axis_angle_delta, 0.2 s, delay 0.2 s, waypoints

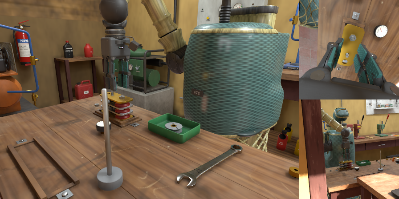R 549 -70 926, 1 0 -100, 100 7 1, 38. Camera 880 506 1075, -60 -74 -30, -77 63 0

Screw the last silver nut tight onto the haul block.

position: 0.3 -7.3 0.2; rotation: 0.00 0.01 1.00 48.5
